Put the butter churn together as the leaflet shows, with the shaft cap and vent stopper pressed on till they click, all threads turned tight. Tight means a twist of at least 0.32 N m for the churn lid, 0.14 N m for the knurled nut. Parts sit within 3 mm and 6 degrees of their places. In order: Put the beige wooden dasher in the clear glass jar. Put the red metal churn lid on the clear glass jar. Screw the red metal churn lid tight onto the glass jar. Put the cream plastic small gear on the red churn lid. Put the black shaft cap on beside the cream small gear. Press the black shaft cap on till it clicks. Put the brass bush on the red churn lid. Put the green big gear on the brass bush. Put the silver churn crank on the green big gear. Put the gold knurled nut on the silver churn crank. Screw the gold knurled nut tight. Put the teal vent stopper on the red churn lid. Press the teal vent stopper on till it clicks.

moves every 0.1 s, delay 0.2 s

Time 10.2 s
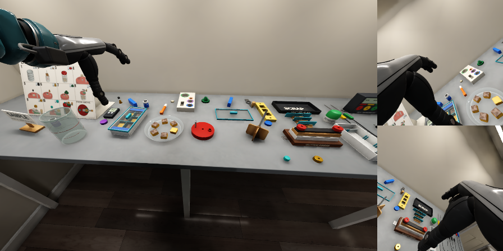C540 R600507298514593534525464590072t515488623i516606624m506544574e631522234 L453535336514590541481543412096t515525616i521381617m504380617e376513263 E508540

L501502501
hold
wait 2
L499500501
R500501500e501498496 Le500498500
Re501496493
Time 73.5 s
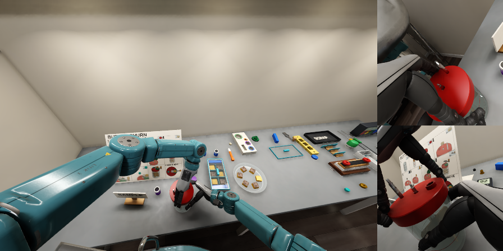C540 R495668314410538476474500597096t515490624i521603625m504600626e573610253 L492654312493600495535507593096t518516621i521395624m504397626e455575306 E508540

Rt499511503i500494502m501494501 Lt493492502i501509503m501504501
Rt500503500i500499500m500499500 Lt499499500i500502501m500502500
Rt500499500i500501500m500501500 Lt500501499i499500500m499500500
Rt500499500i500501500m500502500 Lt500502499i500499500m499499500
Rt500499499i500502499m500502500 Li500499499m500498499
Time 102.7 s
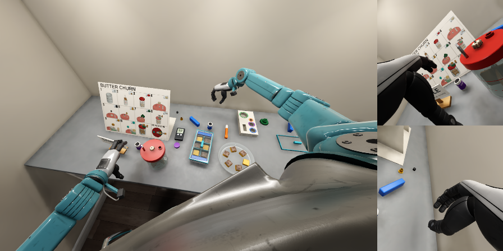C551 R545628402500600500427500568028t515526624i524568625m507569625e587568321 L429630307498591541506541409096t516525616i521381616m504381617e397596200 E473551

Re506508501 Le495510503
Re506509501 Le494511504
Re506510501 Le493513504
Re506511501 Le493514505
Re506512501 Le493515506
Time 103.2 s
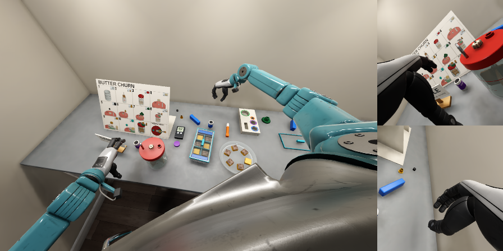C551 R545621401500600500427500568028t515526624i524568625m507569625e590565320 L429623306498591541506541409096t516525616i521381616m504381617e395594200 E473551

Re506513501 Le493516507
Re505513502 Le494516507
Re505511502 Le494515507
Re504510502 Le495513507
R500500500e503509501 L500500500e496512506
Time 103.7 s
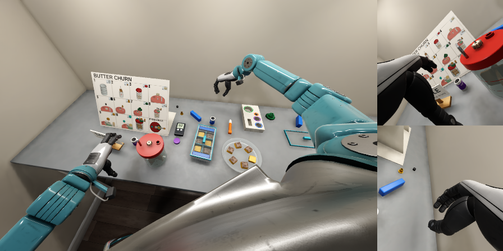C551 R546610399500600500427500568028t515526624i524568625m507569625e594561319 L430612304498591541506541409096t516525616i521381616m504381617e392591202 E473551

R500501500e502508501 Le497509505
Re501506501 L500501500
hold
hold
hold
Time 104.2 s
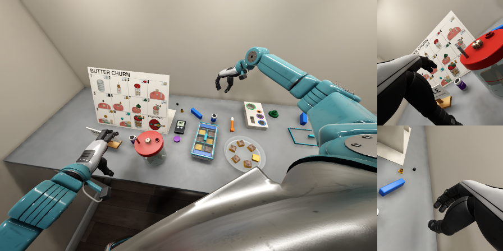C551 R547604398500600500427500568028t515526624i524568625m507569625e596559318 L431607303498591541506541409096t516525616i521381616m504381617e391590203 E473551

hold
B501501500
B505507503
B512517507
B521528512
B528538516
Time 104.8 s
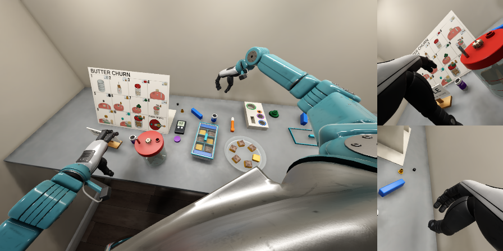C551 R546605398500600500427500568028t515526624i524568625m507569625e593559319 L430607303497591541506541409096t516525616i521381616m504381617e389590203 E473551

B533544519
B534546520
B533544519
B529539517
B523531514
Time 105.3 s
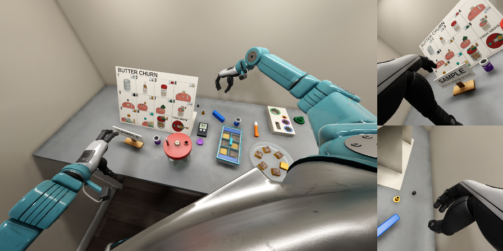C551 R547605398500600500427500568028t515526624i524568625m507569625e592559320 L431607303498591541506541409096t516525616i521381616m504381617e389590202 E473551

B515521510
B507510504
hold
hold
hold
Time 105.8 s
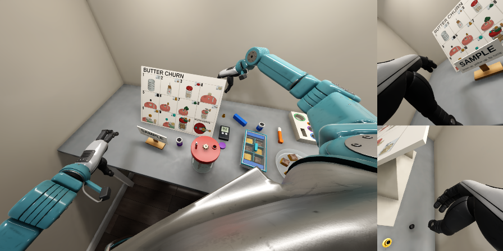C551 R547604398501600500427500568028t515526624i524568625m507569625e596559318 L431607303498591541506541409096t516525616i521381616m504381617e392590203 E473551

hold
hold
hold
hold
R500503500
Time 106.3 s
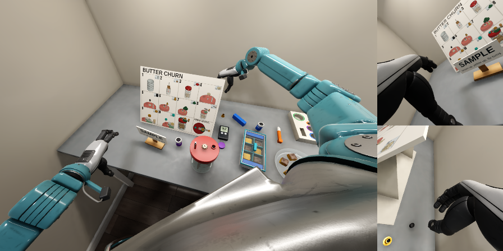C551 R547605398500600500427500568028t515526624i524568625m507569625e596559318 L431607303498591541506541409096t516525616i521381616m504381617e392590203 E473551

R499507501
R499515501
R499523500
R499530500
R500533501
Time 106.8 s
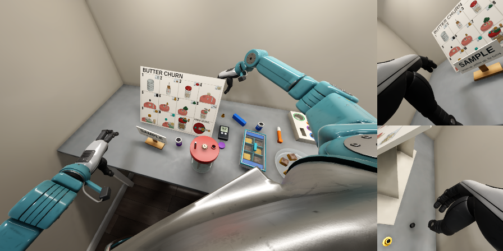C551 R547609398500600500427500568028t515526624i524568625m507569625e595561318 L431607303498591541506541409096t516525616i521381616m504381617e391590203 E473551

R500530500
R500524500
R500516500
R500510500
hold
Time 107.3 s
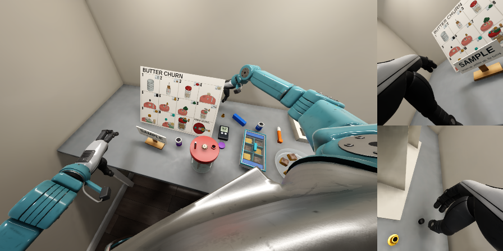C551 R546624398500600500427500568028t515526624i524568625m507569625e591567318 L431607303498591541506541409096t516525616i521381616m504381617e391590203 E473551

R500501500
hold
hold
R500502500
R500506500
R499512501
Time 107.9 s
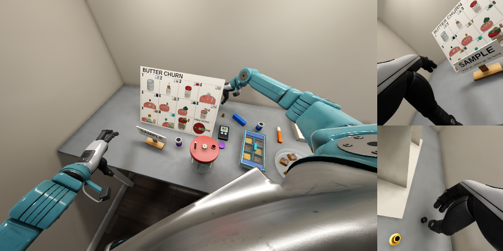C551 R547626398500600500427500568028t515526624i524568625m507569625e591567318 L431607303498591541506541409096t516525616i521381616m504381617e391590203 E473551

R499516501
R500519500
R500520500
R500517501
R500513501
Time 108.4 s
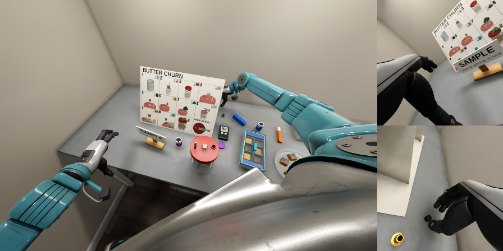C551 R546634398500600500427500568028t515526624i524568625m507569625e588571318 L431607303498591541506541409096t516525616i521381616m504381617e391590203 E473551

R499509500
R500506500
hold
hold
Rt500502500i500497500m500497500
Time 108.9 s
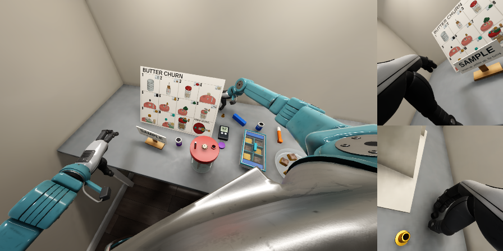C551 R546639399500600500427500568028t515526624i524568625m507569625e585573318 L431607303498591541506541409096t516525616i521381616m504381617e391590203 E473551

Rt500504500i500495500m500495500
Ri500495500m500495500
Rt500504500i500495500m500495500
Rt500504500i500495500m500495500
Ri500494500m500495500
Rt500503500i500494500m500495500
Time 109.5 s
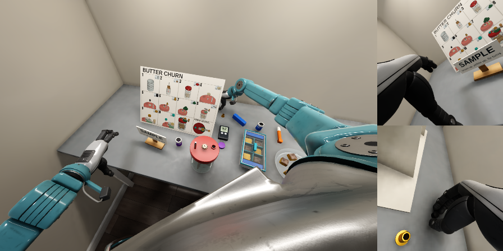C551 R546639399500600500427500568017t515530624i524562626m507562625e585573318 L431607303498591541506541409096t516525616i521381616m504381617e391590203 E473551

Rt500504500i500494500m500495500
Ri500494500m500495500
Rt500499500i500499499m500494500
Rt500504499i499497499m499499499
Rt501509497i499496498m499498498
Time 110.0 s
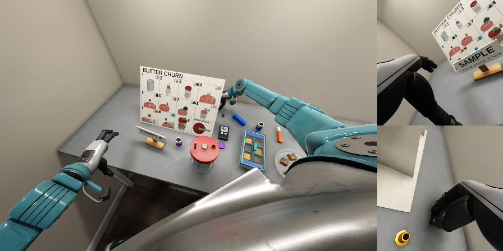C551 R546639399500600500427500568008t515533625i524555626m507556626e586573318 L431607303498591541506541409096t516525616i521381616m504381617e391590203 E473551

Rt501512497
Rt501510497m500497498
Ri499495498m500496498
Ri498494498
hold
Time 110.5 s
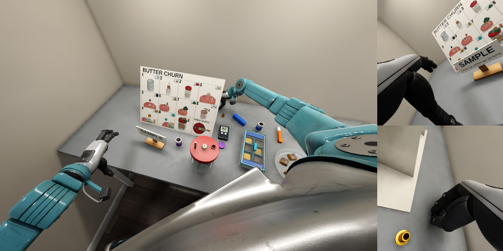C551 R546639399500600500427500568006t515534624i524555626m506556625e585573318 L431607303498591541506541409096t516525616i521381616m504381617e391590203 E473551

hold
R500498500
R500495500t501510497
R500489500m500495498
R500482500
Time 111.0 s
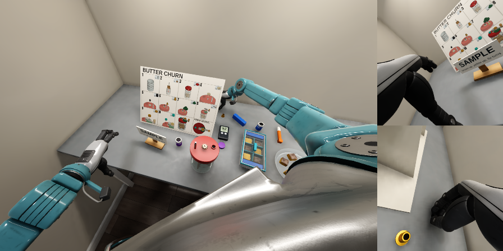C551 R546639399500600500427500568006t515534624i524554626m506556625e586573318 L431607303498591541506541409096t516525616i521381616m504381617e391590203 E473551

R501473500
R500467500
R500460501e512481502
R500455500
R500451500
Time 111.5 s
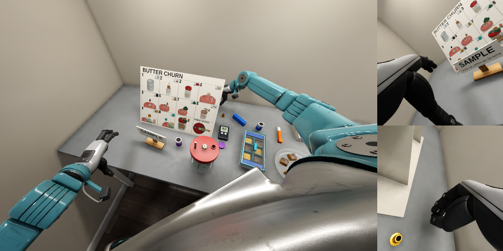C551 R546625399500600500427500568006t515534624i524555626m507555625e591566318 L431607303498591541506541409096t516525616i521381616m504381617e391590203 E473551

R500449500
R500447500
R500447500
R500447500
R500446500
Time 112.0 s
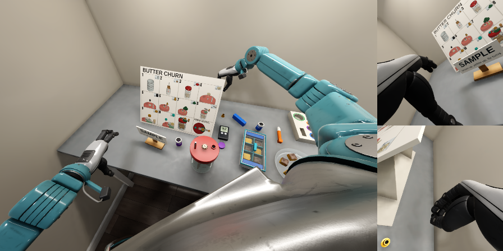C551 R546598399500600500427500568006t515534624i524555626m507555625e595556320 L431607303498591541506541409096t516525616i521381616m504381617e391590203 E473551

R500447500
R499448500
R498450497500498501500
R497455492500495501500e496480505
R495466481501490501500e505487498
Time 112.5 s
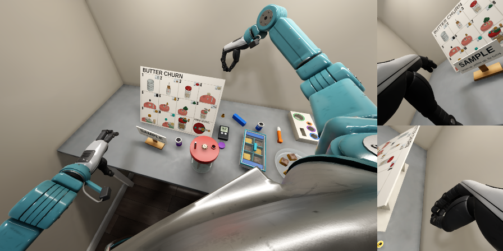C551 R546570398500600500427500568006t515534624i524555626m507555625e592547324 L431607303498591541506541409096t516525616i521381616m504381617e391590203 E473551

R491477471503485503500
R487489461504480504500
R485497453504476504500
R484500449504474504500
R483501449504473505500
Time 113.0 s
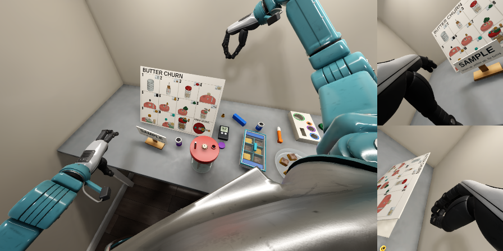C551 R541556384495600505412493546006t515534624i524555626m507555625e599545319 L431607303498591541506541409096t516525616i521381616m504381617e391590203 E473551

R483501449504473505500
R483501449504473505500
R483501449504473505500
R483501449504473505500
R483501449504473505500
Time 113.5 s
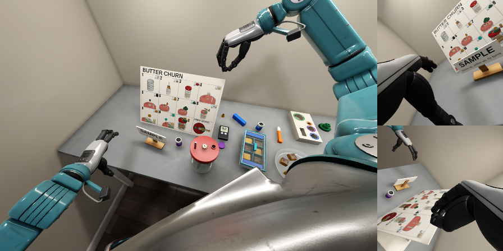C551 R532556357484598509401484498006t515534624i524555626m507555625e608545311 L431607303498591541506541409096t516525616i521381616m504381617e391590203 E473551

R483501449504473505500
R483501449504473505500e501501499
R483501450504473505500e497503503
R483502452503474504500
R484506454503476502500
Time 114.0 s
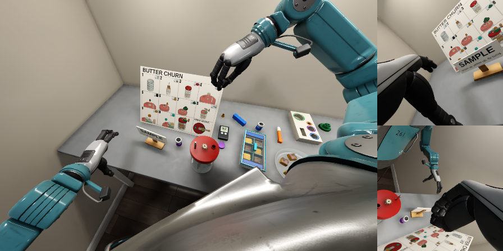C551 R523556329472596507416479450006t515534624i524555626m507555625e610545310 L431607303498591541506541409096t516525616i521381616m504381617e391590203 E473551

R487514463502480498500
R489524473501485493500
R492536485500491488500
R495545494500496484500
R497548498499499484500
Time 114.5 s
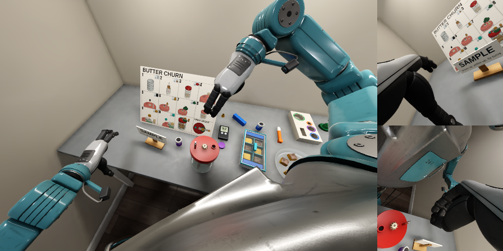C551 R516564310475597501438485423006t515534624i524555626m507555625e600553317 L431607303498591541506541409096t516525616i521381616m504381617e391590203 E473551

R498545499500500486500
R499537500500500490500
R499529500500501495500t502510497i499493497
R499519500
R500511500500500499500
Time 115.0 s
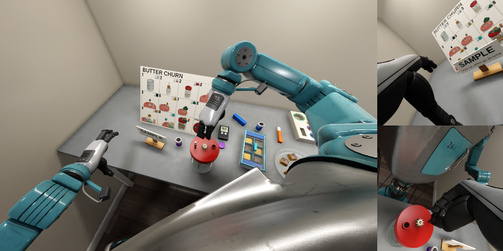C551 R516587309499600499438499421006t515534624i524554626m507555625e594561319 L431607303498591541506541409096t516525616i521381616m504381617e391590203 E473551

hold
R500501500
hold
hold
R500502500
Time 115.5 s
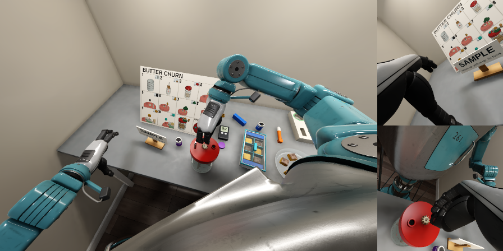C551 R516591309501600499438500422005t515534624i525554625m507555625e594562318 L431607303498591541506541409096t516525616i521381616m504381617e391590203 E473551

R500505500
R500508501
R500511501
R500513500
R500514500
R499511500
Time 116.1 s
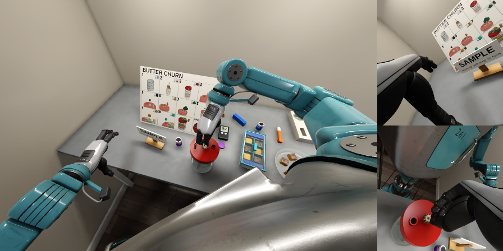C551 R516595309501600499438500422005t515534624i525554625m507555625e595564317 L431607303498591541506541409096t516525616i521381616m504381617e391590203 E473551

R499508500
R500505500
R500504500
hold
hold
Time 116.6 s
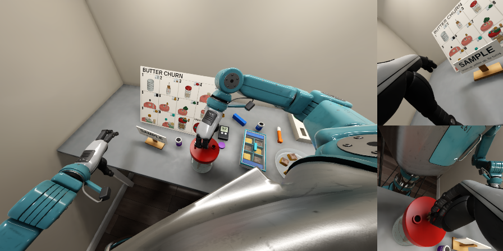C551 R515600309501600499438500422005t515534624i525554625m507555625e595565316 L431607303498591541506541409096t516525616i521381616m504381617e391590203 E473551

Rt502508498i498496499m500497499
Rt501503500i499499500m500499500
Rt500499500i500500499m500501500
Rt500499500i500500499m500501500
Rt500498500i500501500m500502500
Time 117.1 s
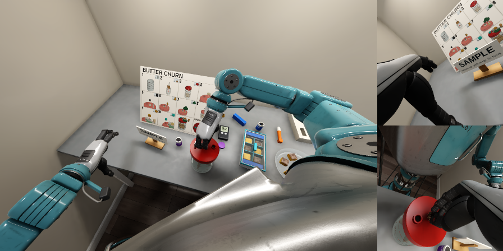C551 R515600309501600499438500422007t515533624i525555626m507556625e595565316 L431607303498591541506541409096t516525616i521381616m504381617e391590203 E473551

Rt500498500i500502500m500503500
Rt500494500i500507500m500508500
Ri500511500m500509500
Rt500497500i499509500m500506500
Ri499504500
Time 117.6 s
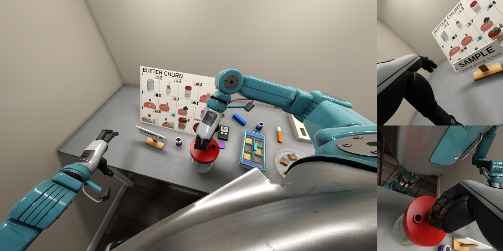C551 R515600309501600499438500422020t515528624i525562625m507564625e595565316 L431607303498591541506541409096t516525616i521381616m504381617e391590203 E473551

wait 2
R500499500
R500496500
R500492500
R500485500
R500478500e499489505
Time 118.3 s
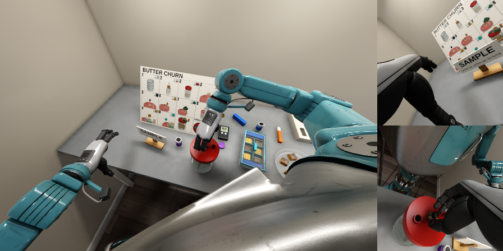C551 R515599309501600499438500422024t515527624i524566625m507566625e595565317 L431607303498591541506541409096t516525616i521381616m504381617e391590203 E473551

R500475500
R500476500
R500482500
R500489500
R500495500
